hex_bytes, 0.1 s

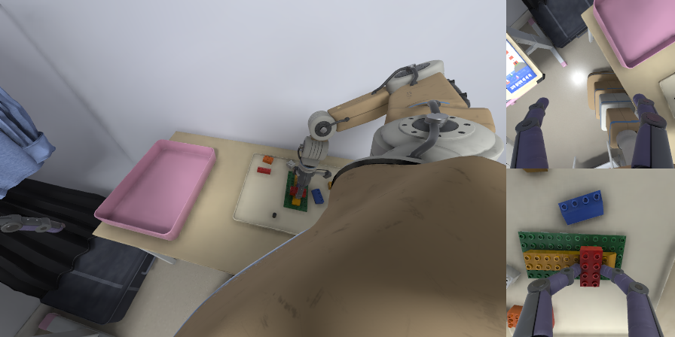R 185 595 364, 0 100 -2, -24 -2 -97, 25, tips 0 -21 145, 0 20 145. L -408 299 55, 0 100 0, 71 0 71, 126, tips 0 75 146, 0 -74 147. Base. Head -45 51. Camera 1389, 0 78 63, 100 0 0

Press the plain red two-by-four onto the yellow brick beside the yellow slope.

801805813800800800EB9800800800800800800800800800800800800000800800800800800800800800800800800
